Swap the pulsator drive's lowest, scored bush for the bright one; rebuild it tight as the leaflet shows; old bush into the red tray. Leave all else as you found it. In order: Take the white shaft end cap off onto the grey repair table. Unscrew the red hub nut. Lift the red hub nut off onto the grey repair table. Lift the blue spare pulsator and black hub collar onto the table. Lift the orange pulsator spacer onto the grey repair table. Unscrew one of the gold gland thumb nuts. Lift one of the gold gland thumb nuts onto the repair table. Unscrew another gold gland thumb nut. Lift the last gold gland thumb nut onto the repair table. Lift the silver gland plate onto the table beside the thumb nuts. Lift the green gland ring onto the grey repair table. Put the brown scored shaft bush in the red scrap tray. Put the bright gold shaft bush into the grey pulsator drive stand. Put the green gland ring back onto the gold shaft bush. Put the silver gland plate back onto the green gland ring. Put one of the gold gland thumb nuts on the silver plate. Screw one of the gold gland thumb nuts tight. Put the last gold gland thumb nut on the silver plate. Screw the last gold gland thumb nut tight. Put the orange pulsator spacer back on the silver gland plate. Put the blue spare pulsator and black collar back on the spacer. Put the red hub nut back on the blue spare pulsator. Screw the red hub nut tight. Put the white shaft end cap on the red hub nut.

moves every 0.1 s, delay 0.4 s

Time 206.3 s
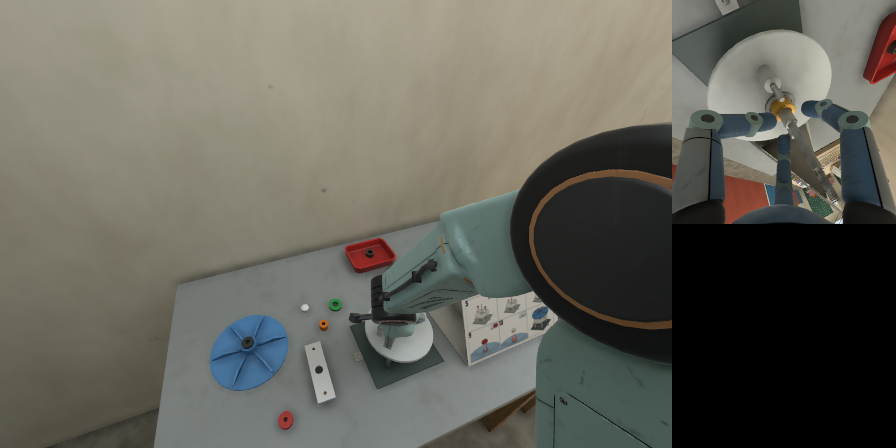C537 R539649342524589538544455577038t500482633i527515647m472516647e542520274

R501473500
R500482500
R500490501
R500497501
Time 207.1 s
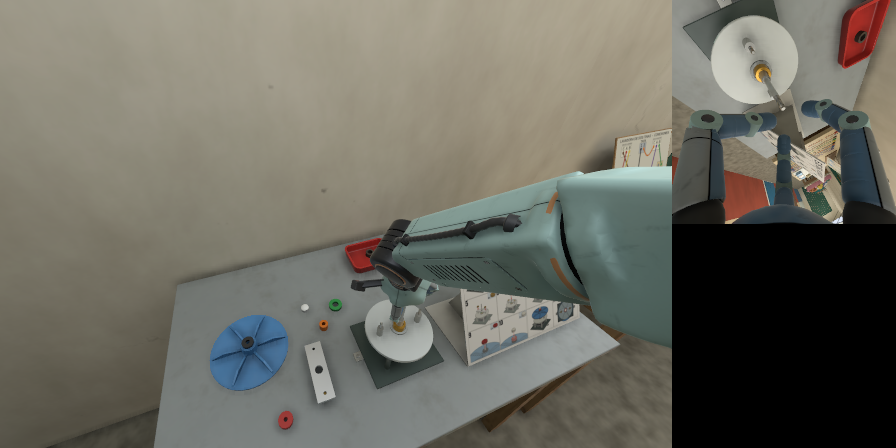C537 R539623342524589538544455578038t500482633i527515647m472516647e549513254

Rt500460516i528516503m472516503
Rt500447511i534520500m463521499
Rt500455502i531518496m469518496
Ri519511496
Rt500490498
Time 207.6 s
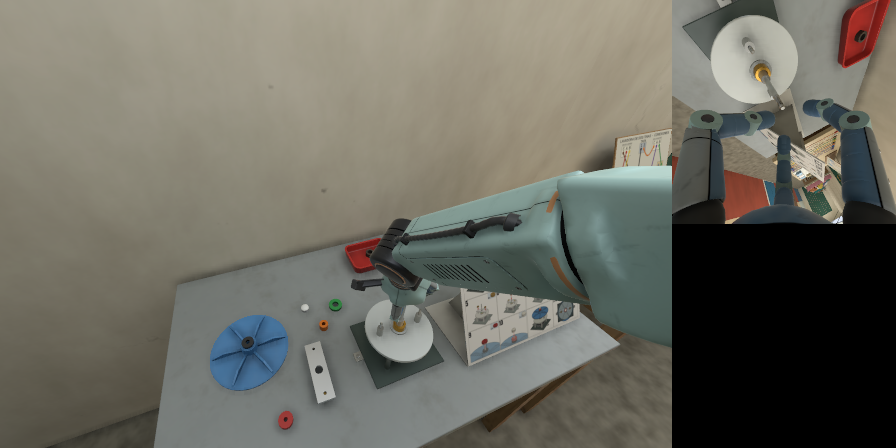C537 R539623342524589538544455577047t500477637i531518648m469518648e549513254

Rt500496499
hold
hold
R500491500t500513500i490494500m510494500
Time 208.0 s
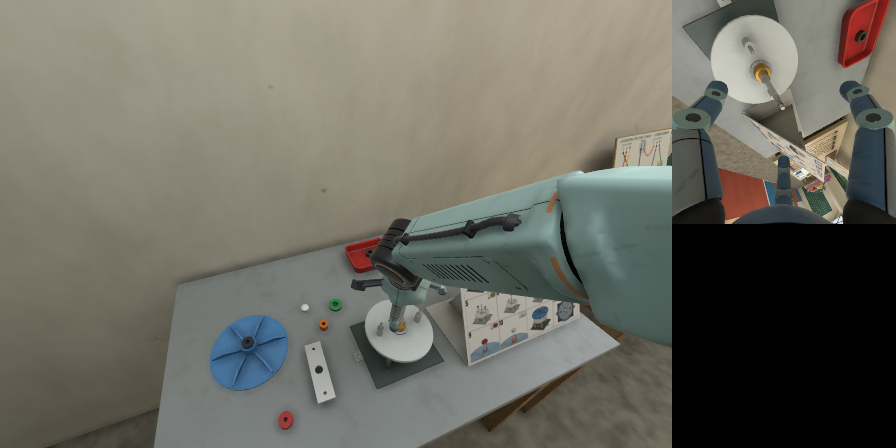C537 R539623342524589538544455577141t500421647i568539647m432539647e549513254

R499481500
R496479503499499500500t500511500i491495500m510495500
R491483508497497500500t500507499i491495499m509495499
R485497514494496501500t500505500i491495500m510495500
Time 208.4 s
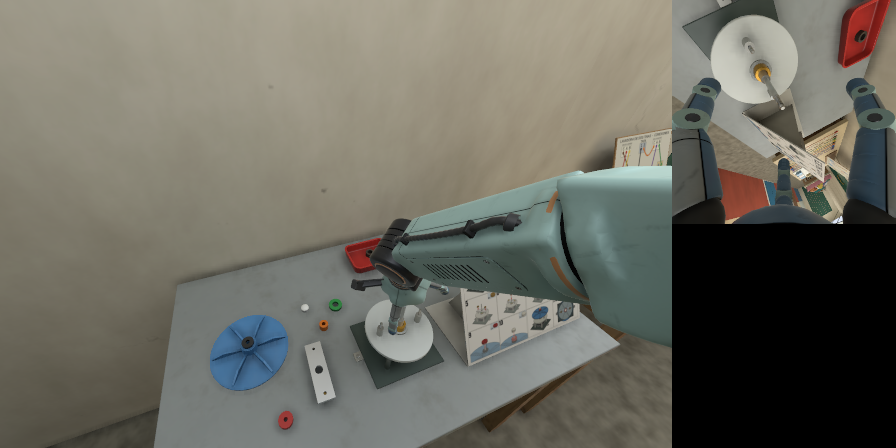C537 R539623342524589538544455577142t500417646i571541647m429541647e549513254

R480512519492494502500t500505500i491495500m510494500
R475522524491492502500t500506500i490494500m510494500
R472527526491492502500t500507500i490494500m510494500
R471529526490491503500t500508500i490494500m510494500
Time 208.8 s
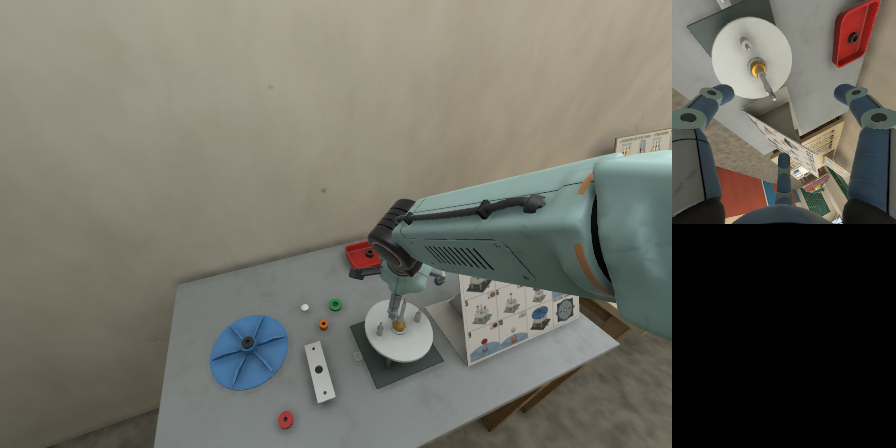C537 R537615344523590537543457579119t500432647i558534647m442534647e549512252

R471529526490491504500t500508500i490494500m510494500
R471530527491491504500t500508500i490494500m510494500
R471530526491490505500t500508500i490494500m509495500
R471530525492490505500t500509500i495498500m504497500
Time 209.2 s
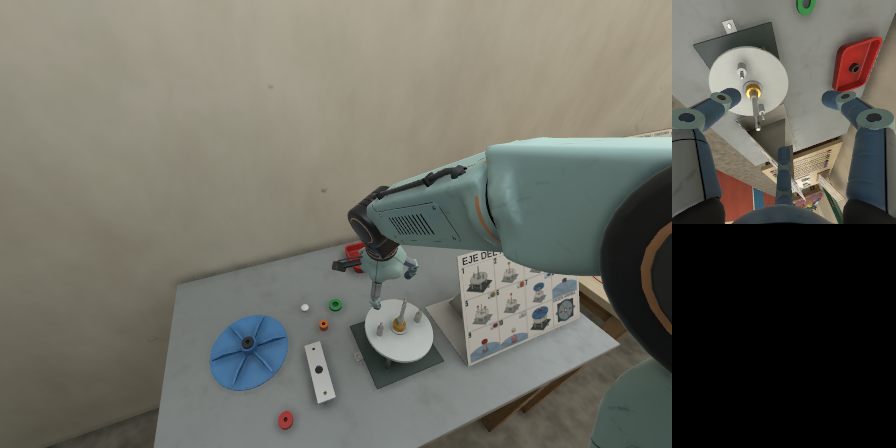C537 R527623353518595526535469588095t500440647i546527647m454526647e543517268

R472531525492491505500t500512500i496498500m503498500
R476535523493492504500t500512500
R479539519494493504500t500506499i489494497m511494497
R484541514496495504500t500504500i499499500m501500500
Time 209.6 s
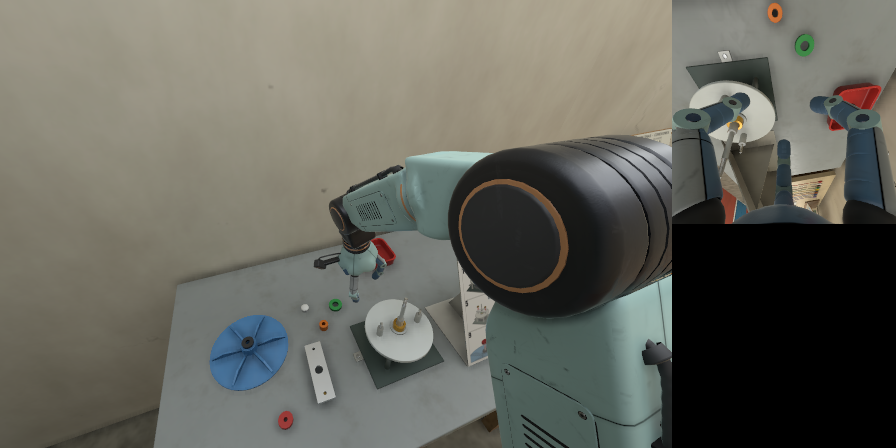C537 R514636364510599513523485596070t500450647i535520647m466520647e536528287

R490541510498497503500
R495536506499498502500
R497530503
R499520500
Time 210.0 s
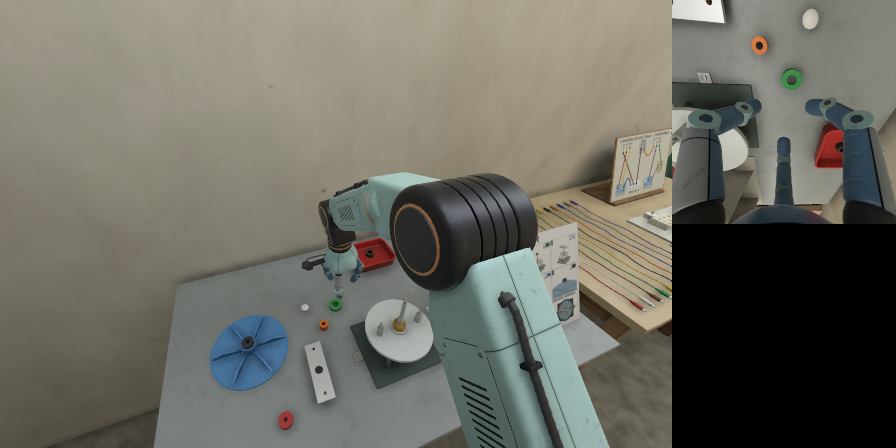C537 R502651373503600502512497599054t500463647i529517646m470517646e529543303

R500512500
R500506500
R500503500
hold
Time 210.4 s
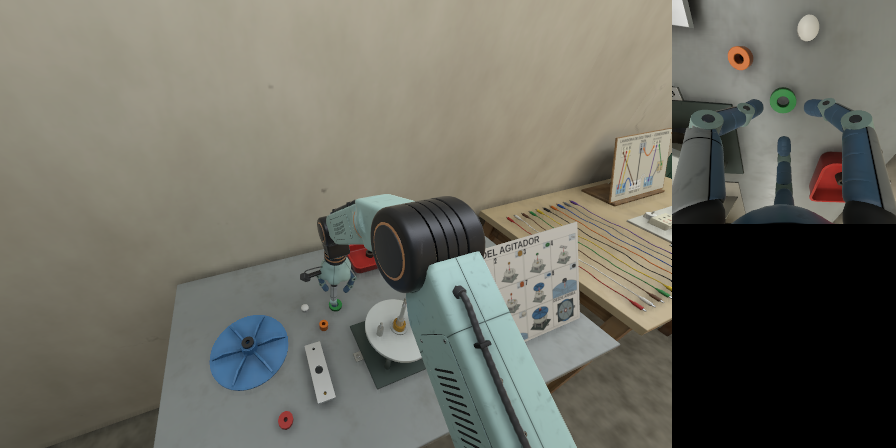C537 R499667376500600499509501600054t500465647i530517647m470518647e526554310

hold
hold
R500509500
R501518500
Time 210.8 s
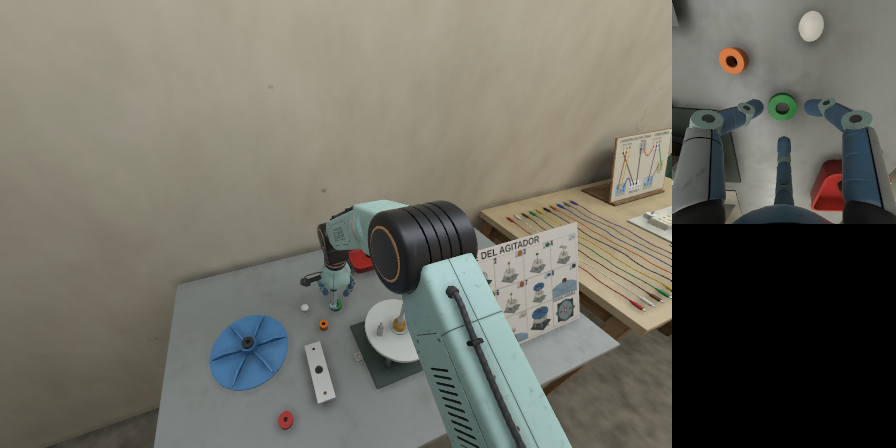C537 R499670376500600500509500600054t500465647i530517647m470518647e526556311

R501518500
R500513500
R500507499
R500503499
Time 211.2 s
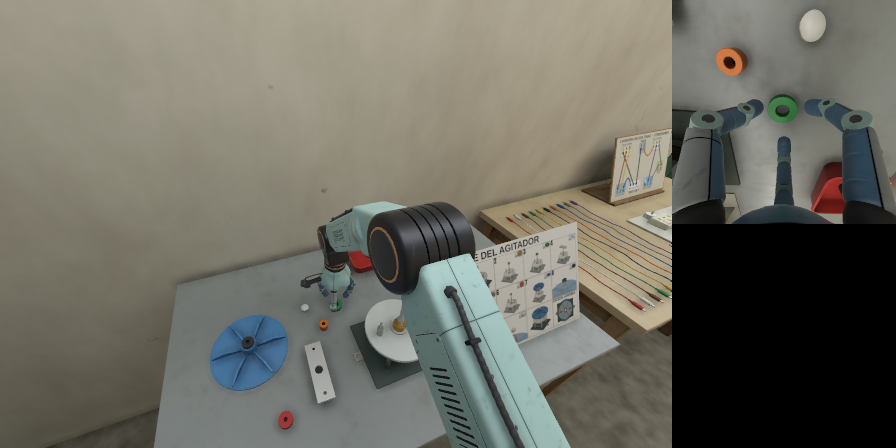C537 R499673376500600500509500600054t500465647i530517647m470518647e526557312

hold
R500501500
Rt500499500
hold
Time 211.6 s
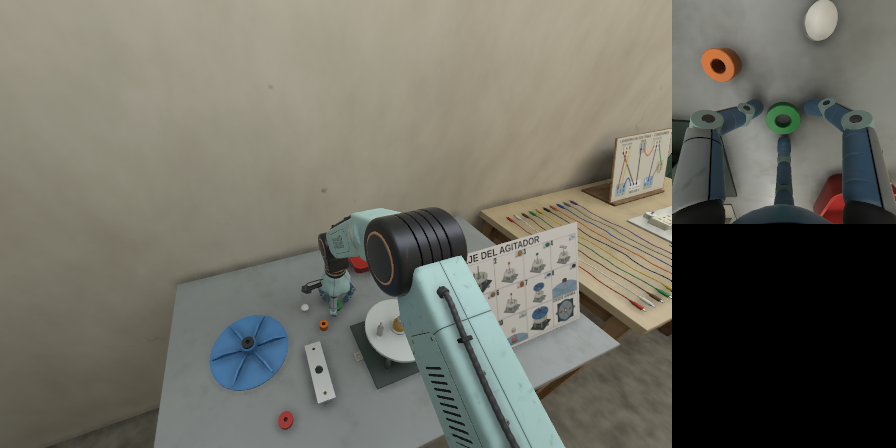C537 R499678376500600500509500600054t500465647i530517647m470518647e525560313

Ri501501500
hold
Rt500505500i495498500m504497500
hold
Rt500505500i495497500m504497500
Rt500505500i495497500m505498500
Rt500505500i495497500m505498500
Rt500505500i495497500m505498500
Rt500505500i495497500m504497500
Rt500504499i495497498m505497498
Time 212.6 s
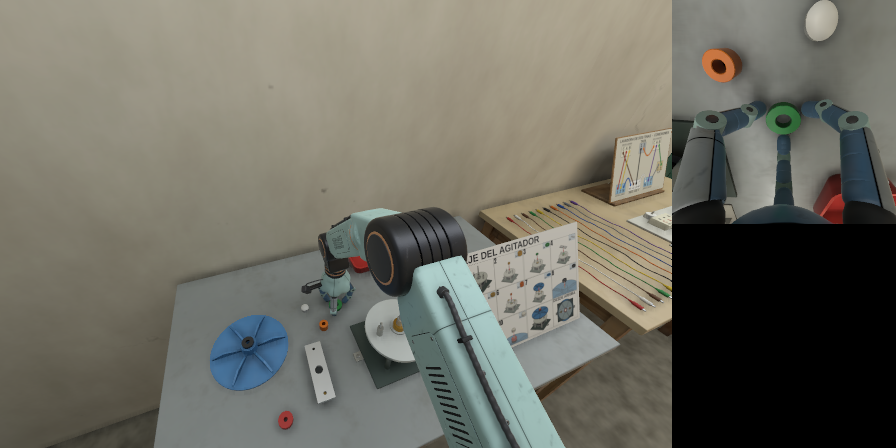C537 R499678376500600500509500600046t500469647i526516647m473515647e525560314

Rt500513495i484490492m516490492
Rt500521490i474485484m526485485
R500500501t500524488i472483482m528484483
R500496501
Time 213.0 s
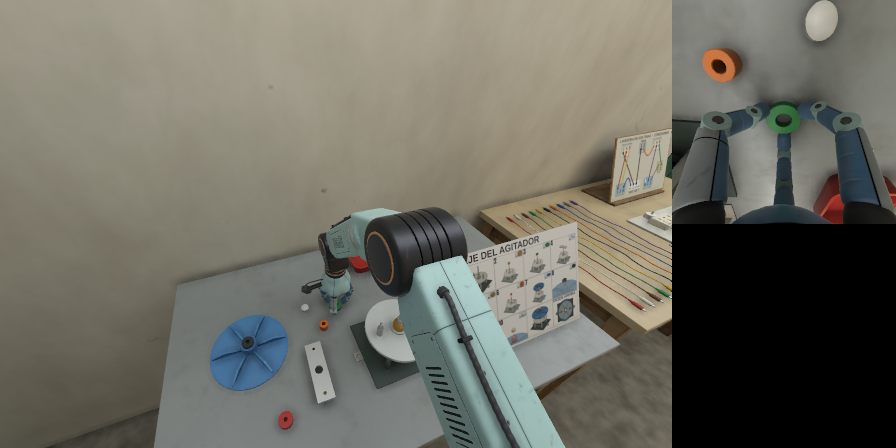C537 R499678376500600500509500600037t500473647i522513647m477514647e525560314

R500492500
R500493499
R500496500
hold
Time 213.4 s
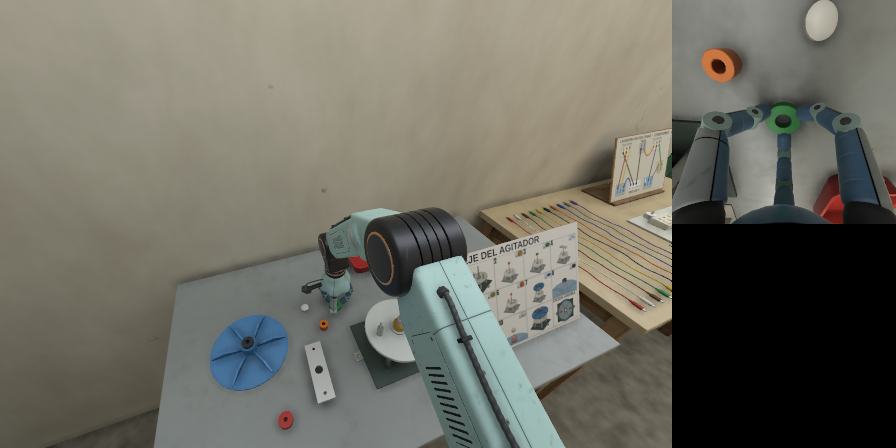C537 R499678376500600500509500600033t500475646i520513646m479513646e525560313

hold
R500499500
hold
hold
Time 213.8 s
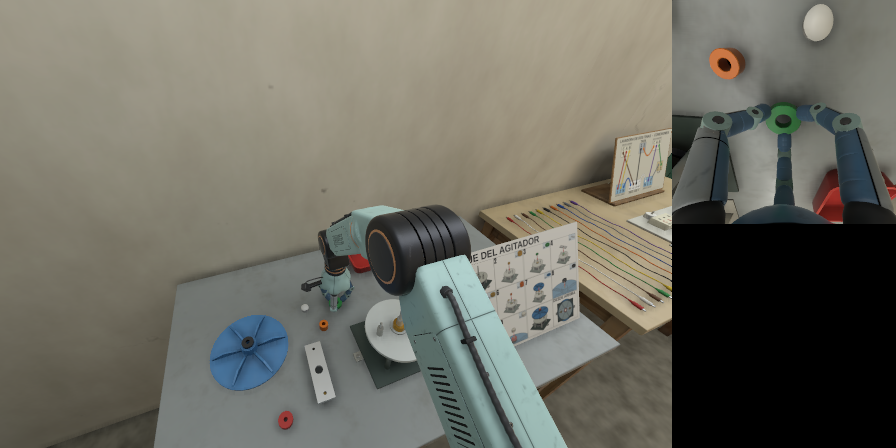C537 R499675376500600500509500600033t500475646i520513646m479513646e525558313

hold
R500490500t500522489i475482484m526484484
R502477499500499500500t500521490i476483485m525484485
R505464496500498500500
R509456493500497500500i477483486m524485486
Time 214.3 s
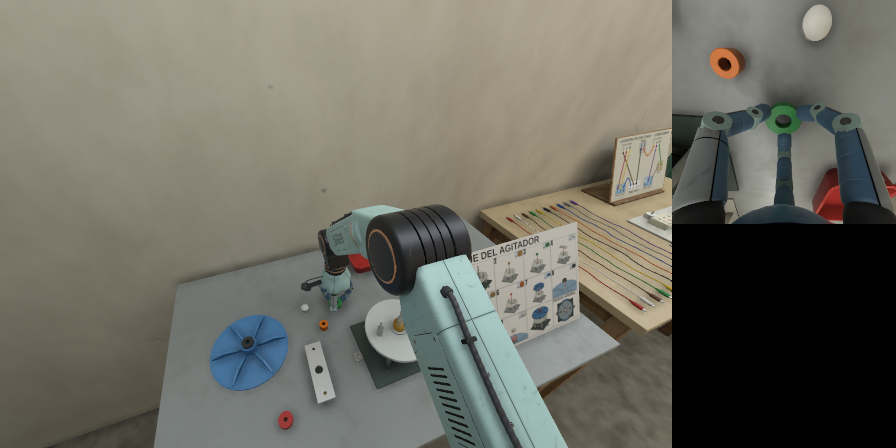C537 R499675376500600500509500600033t500475646i520513646m479513646e525558313

R516453488500496499500t500520490
R522455484499494499500
R527460480499492500500
R531462477499490500500t500520491m523485487
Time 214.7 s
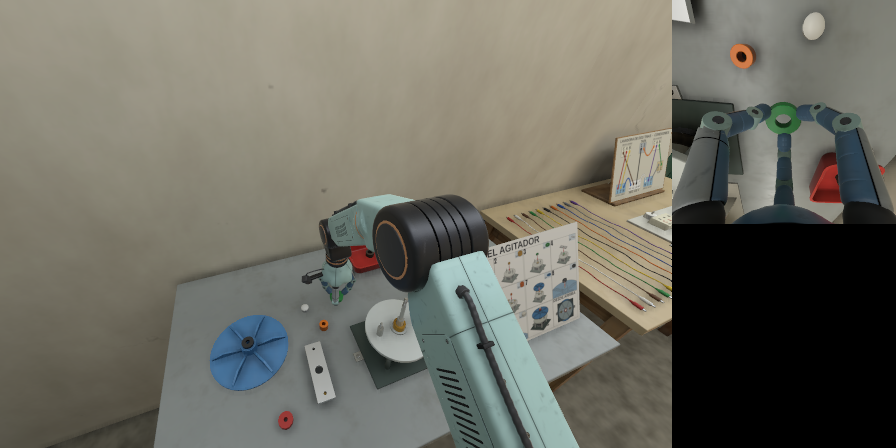C537 R501664375499600500507500600033t500475646i520513646m479513646e527553309

R534464475499490499500
R533465475499490499500
R533466476499490500500
R533466476499490500500i478484487
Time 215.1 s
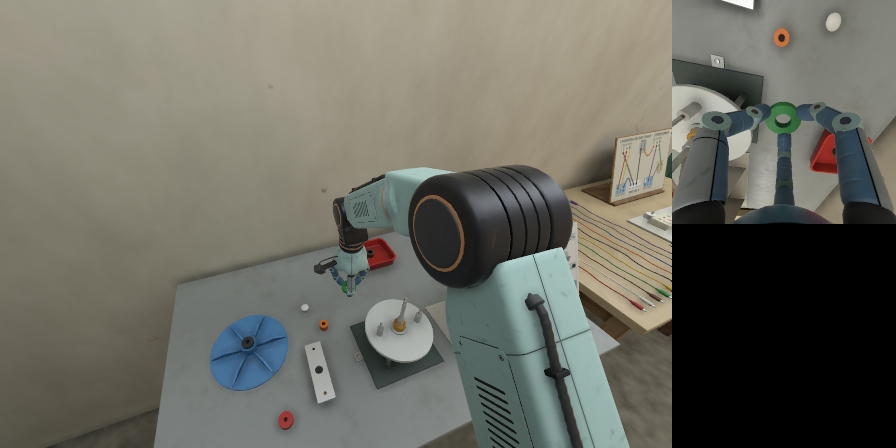C537 R511645367499600501497499600033t500475646i521512646m479513646e534538299

R533466476499490499500
R531469477499491499500
R527477480499492499500
R522488485499494499500
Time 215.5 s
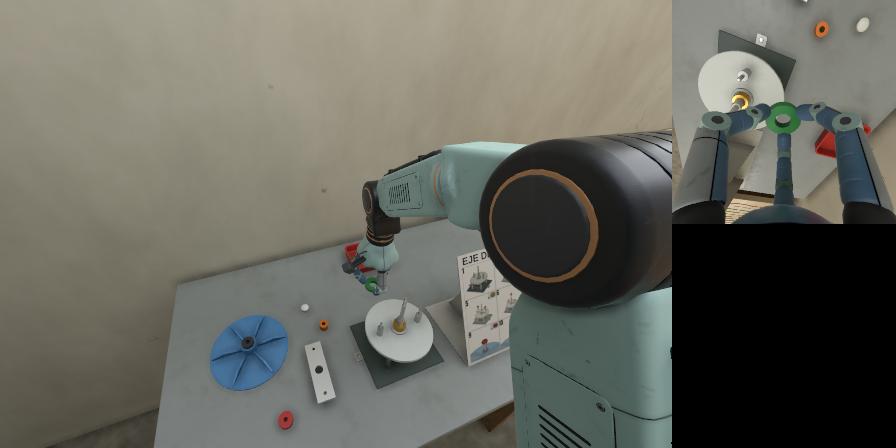C537 R525630357499600501481499598033t500474646i520512646m479513646e542526285

R515506490499496499500
R509524494500497500500
R504538498
R501546500
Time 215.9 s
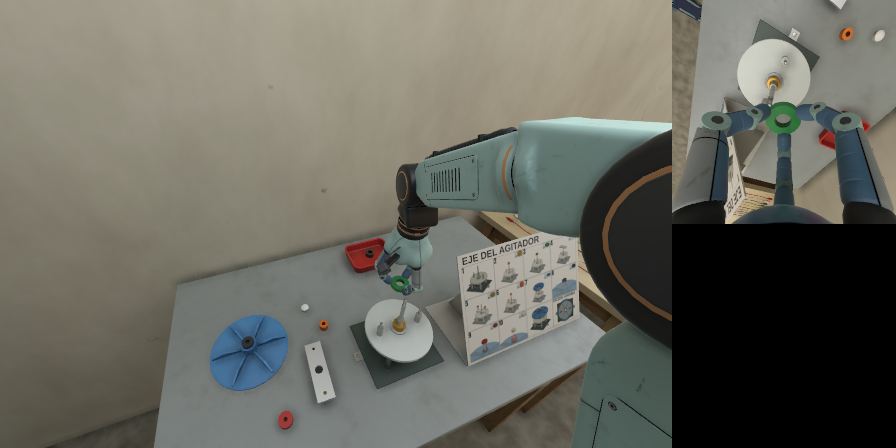C537 R538618348500600500469500595033t500474646i521512646m479513646e548518271

R499543500
R499536500
R500524500
R500515500500500500500
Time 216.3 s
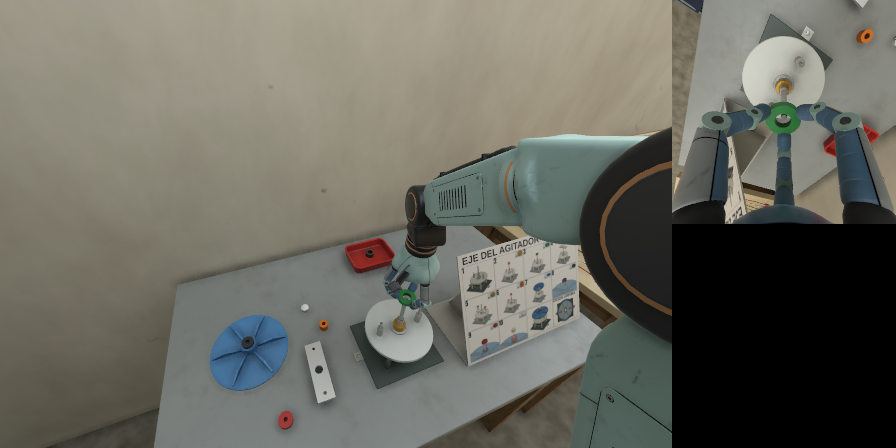C537 R541630346500600500465500594033t500474646i521512646m479513646e549518272

R500507500
R500502500
hold
R500500500
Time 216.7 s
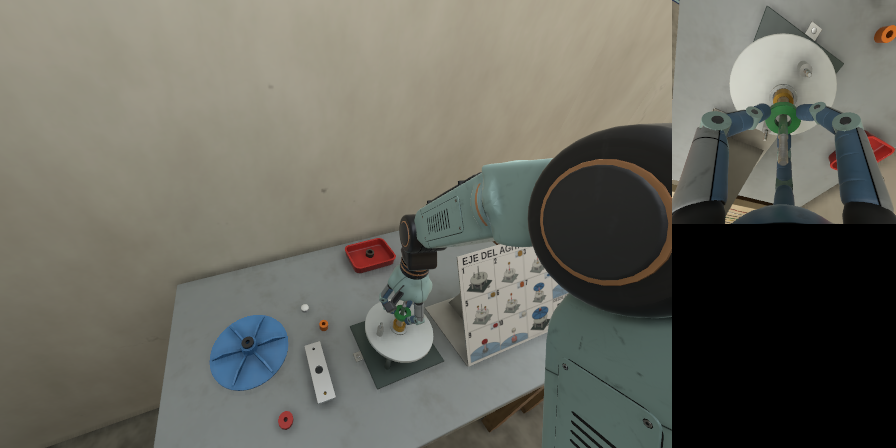C537 R541644345500600500466500594033t500474646i521512646m479513646e548522280

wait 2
R500504500i478483487m522484487
R500509500
R500512500
R500513500
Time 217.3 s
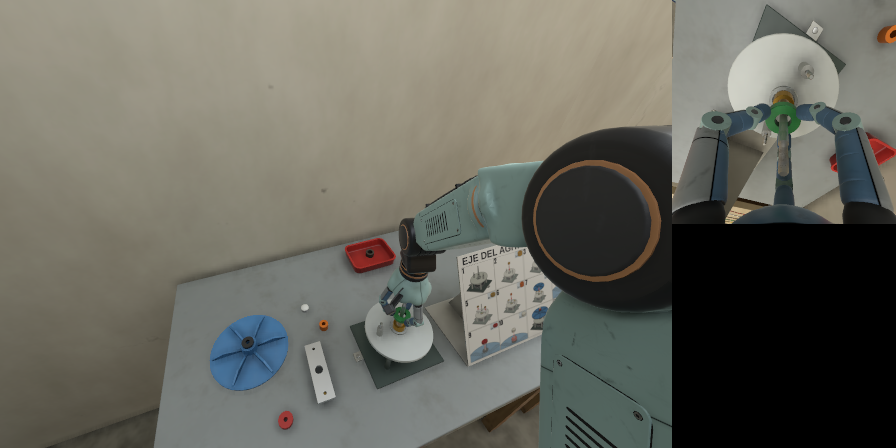C537 R541645345500600500466500594033t500474646i521512646m479513646e548523282

R500513500
R500512500
R500508500
hold
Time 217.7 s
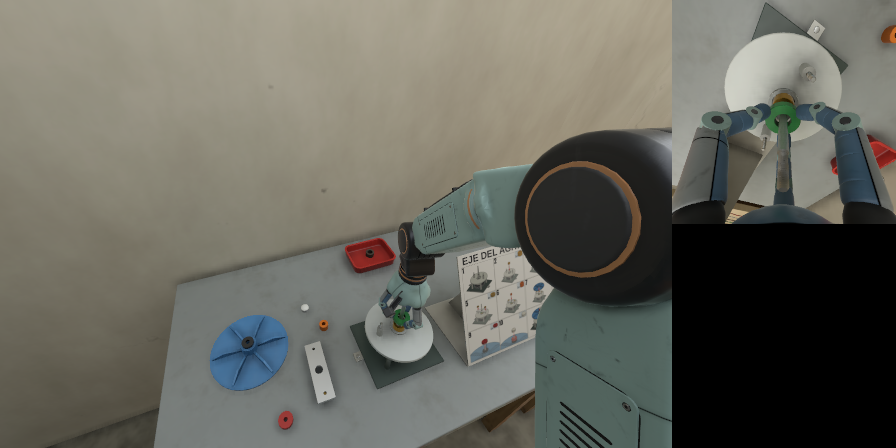C537 R541648346500600500466500594033t500474646i521512646m479512646e547524284

hold
R500502500
hold
hold
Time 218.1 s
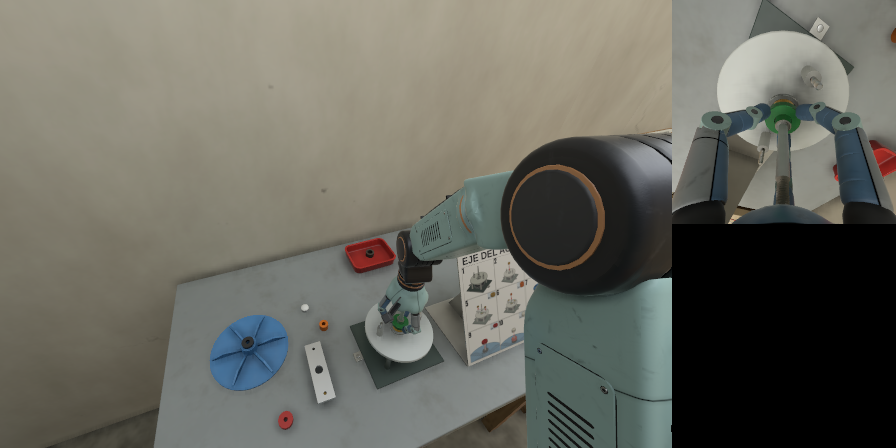C537 R541653346500600500466500594033t500474646i521512646m479512646e547526287

Rt500511496i489491495m512492495
Rt500499500i499500500m501500500
Rt500498500i502501500m498501500
Rt500496500i503502500m497502500
Rt500490500i510506500m491505500
Rt500481500i518510500m483510500
Rt500486500i514508500m486508500
Rt500493500
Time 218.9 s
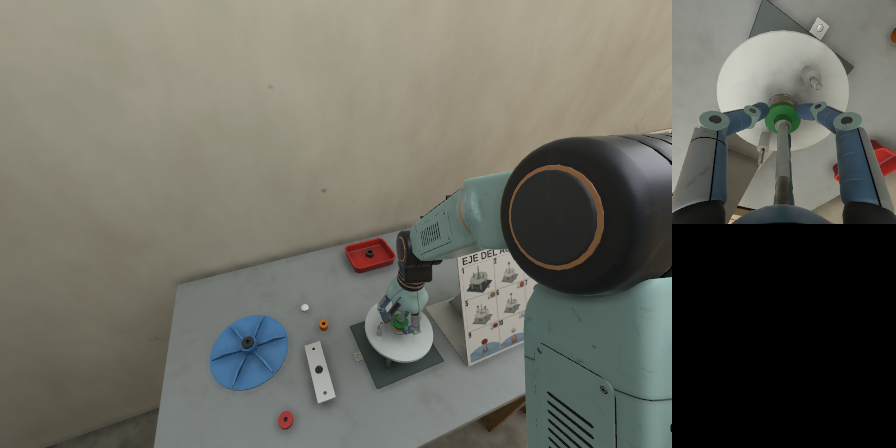C537 R541653346500600500466500594038t500472646i522513646m477513646e547526287

hold
hold
hold
R500500500
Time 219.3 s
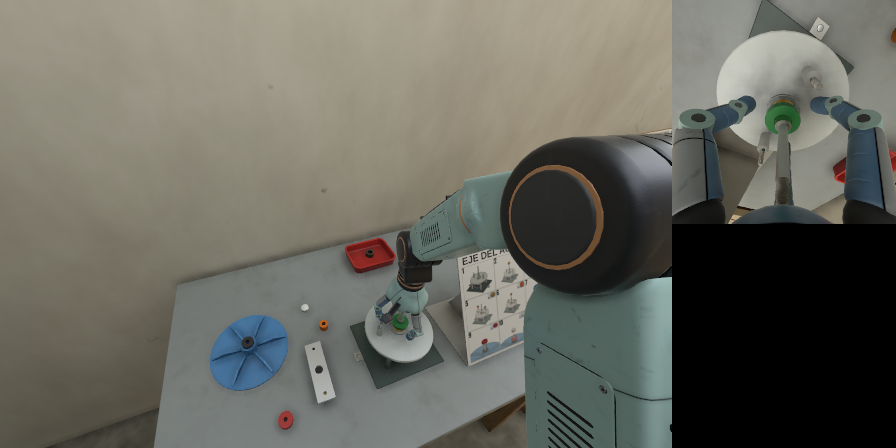C537 R541653346500600500466500594072t500455646i537522646m463522646e547526287

R500495500
R500486500
R499476499500499500500
R498467499500498500500
R492469497500493500500
R482480493500486500500
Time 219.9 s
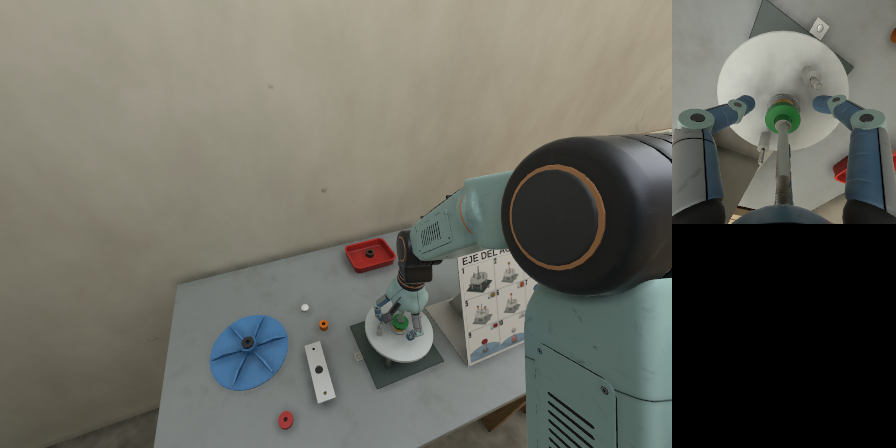C537 R541652345500600500466500594074t500455646i539523646m461523646e547526286

R471495489500477500500
R462508486500470499500
R457515484500465499500
R455517483499464500500
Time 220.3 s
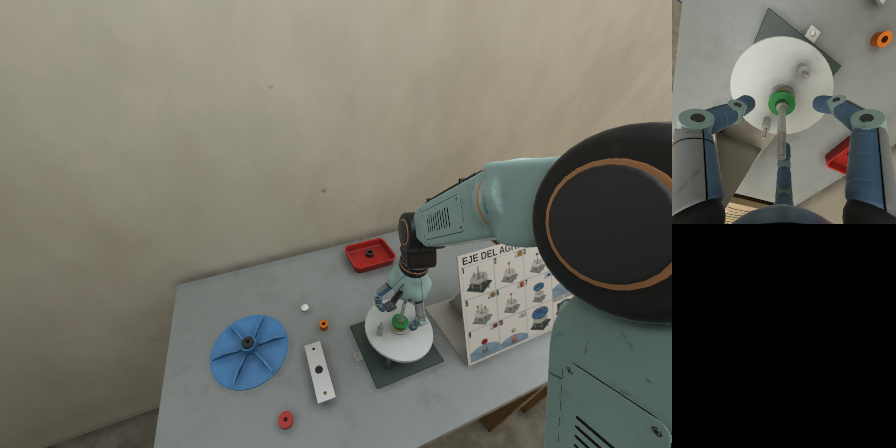C537 R539640345500600500461500592074t500455646i539523646m461523646e547521278

R454518483499463501500
R454518482499463501500
R454518482500464501500
R455518482500464500500
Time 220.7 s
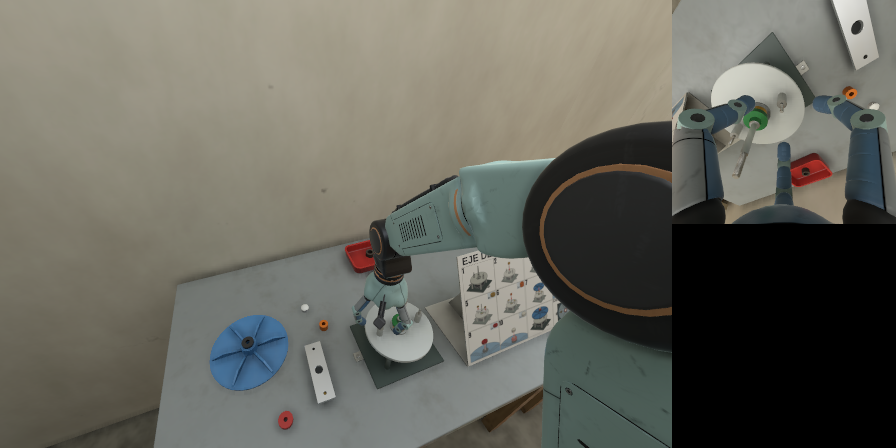C537 R524641339501600501427500568074t500455646i539523646m461523646e543521276

R457520483500465500500
R462524486500469501500
R472528489500477501500
R484529494500488501500
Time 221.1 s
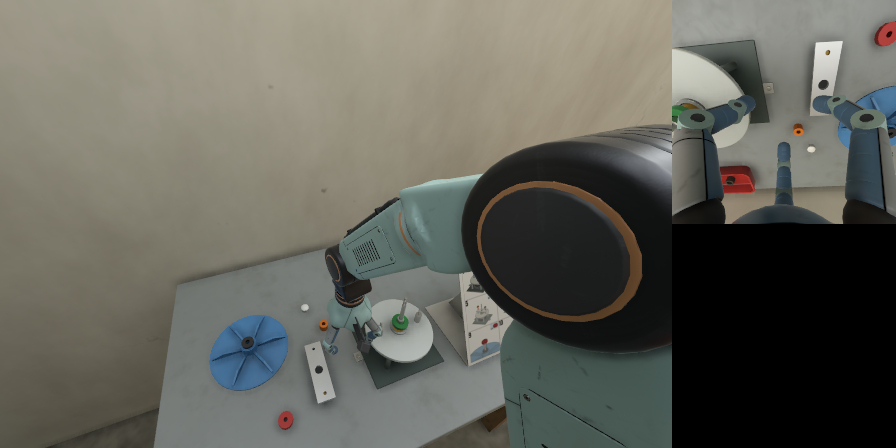C537 R505649331500600500402500520074t500455646i539523646m461523646e535524279

R493525497500495501500
R498517500
R500510500
R501504500
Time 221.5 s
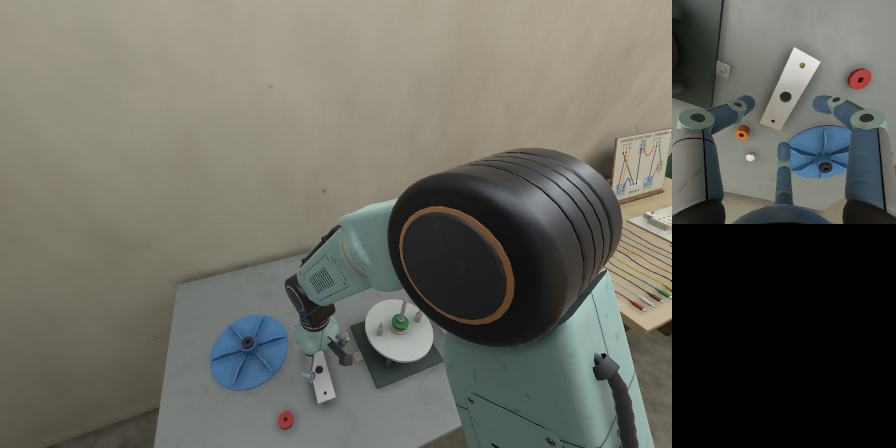C537 R489659325501600500403501474074t500455646i539523646m461523646e524529283

R501502500500500500500
hold
hold
hold
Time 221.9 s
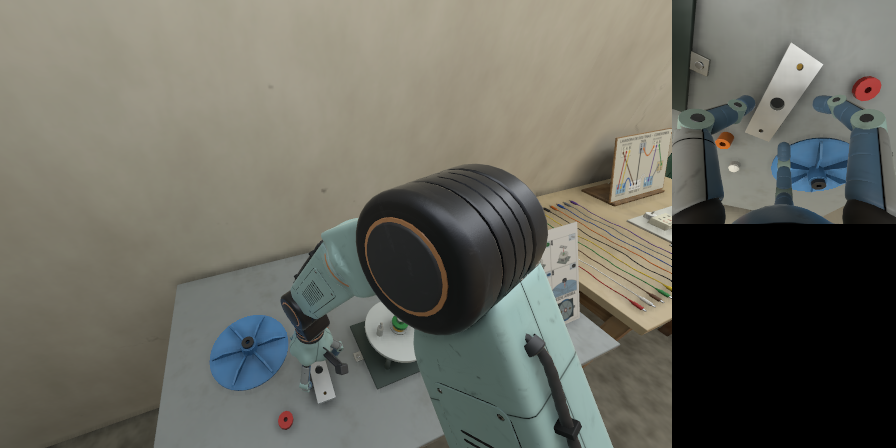C537 R487667324500600500405500470074t500455646i539523646m461523646e520533287

R500509500
R501518500
R500518500
R500513500
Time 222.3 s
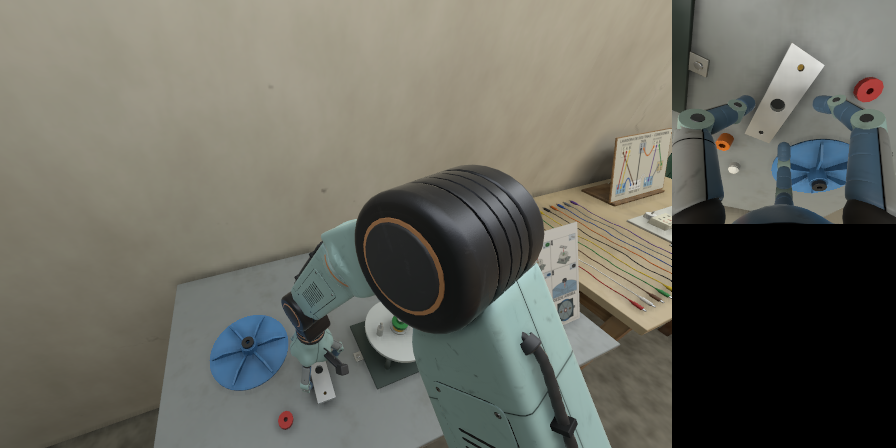C537 R487668324500600500405500470074t500455646i539523646m461523646e520534288

R500507500
R500503500500499500500
hold
hold
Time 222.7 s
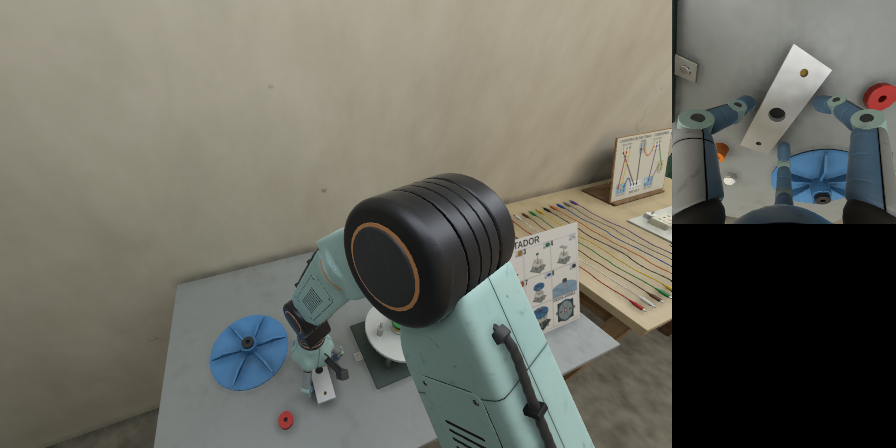C537 R487674324500600500405500470074t500455646i539523646m461523646e518537290

hold
Rt500513500i489493500m511493500
hold
hold
Rt500510499i493495500m508495500
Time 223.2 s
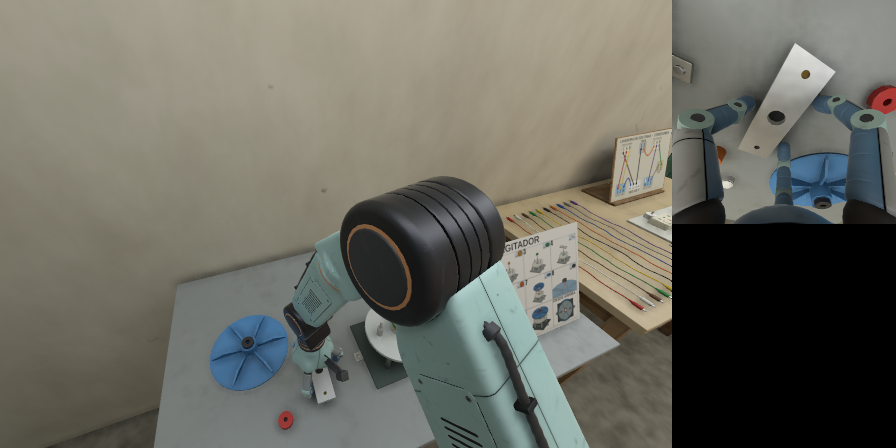C537 R487676324500600500405500469074t500455646i539523646m461523646e517538291

Rt500515498i491493500m510493500
Rt500519497i490490499m511491499
Rt500522494i490487497m510488497
Rt500525492i492485495m508485496
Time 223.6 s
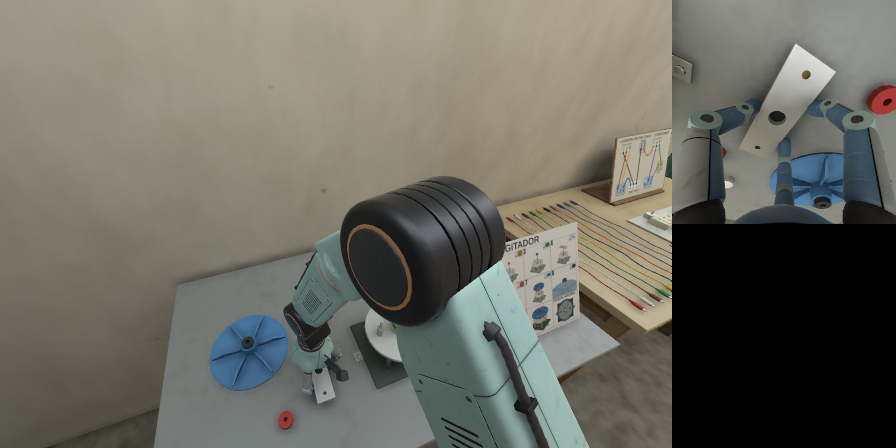C537 R487675324500600500405500469057t500463647i530519647m469519647e517538291

Rt500527489i493483493m505483494
hold
hold
hold
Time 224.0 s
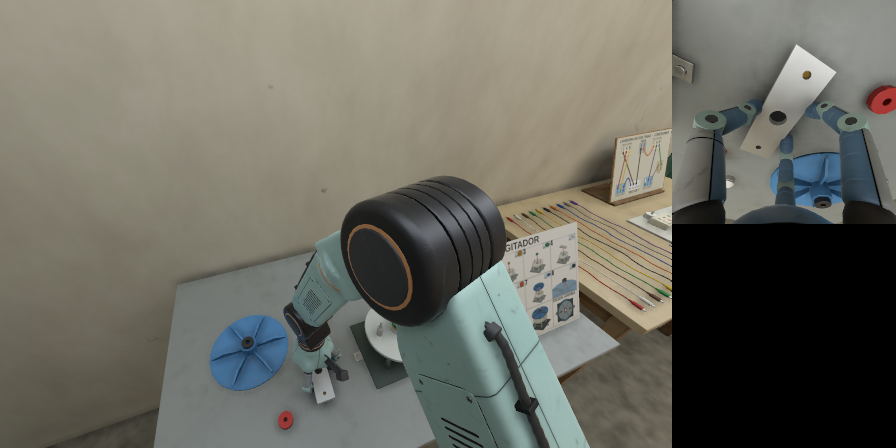C537 R487675324500600500405500469051t500465648i527519648m474519648e517538291

R500496500
R500492500
R500492500
R500495500
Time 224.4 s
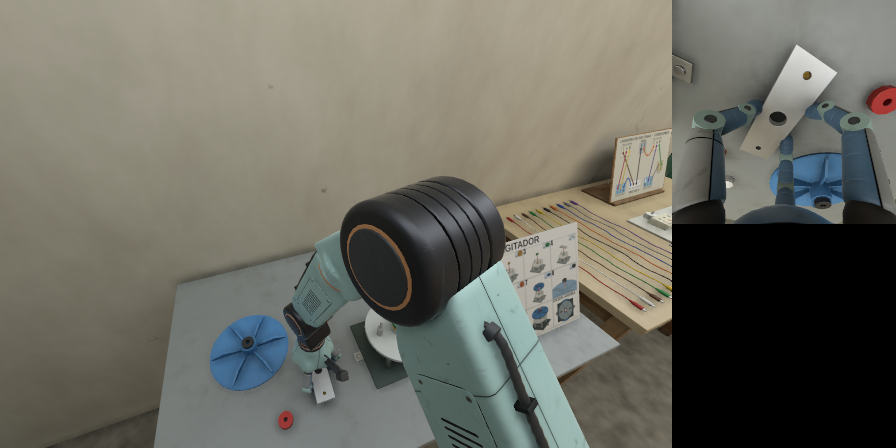C537 R487675324500600500405500469050t500465648i526519646m474519647e517538291

R500497500
hold
hold
hold
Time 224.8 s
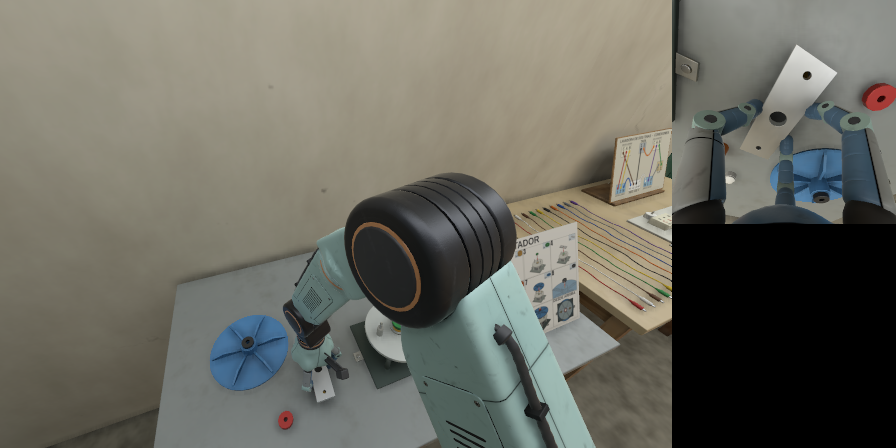C537 R487673324500600500405500469050t500465648i526519646m474519647e518537290

R500490500
R500478500
R501465499
R501457500
R502451501500502500500
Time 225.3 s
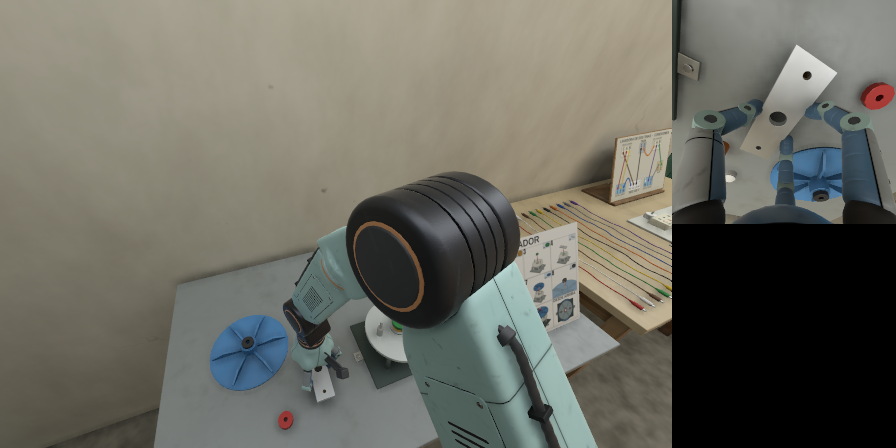C537 R487673324500600500405500469050t500465648i526519646m474519647e519536290

R504450502500504500500
R512452505499510500500
R521455509499517499500
R530462513499524499500
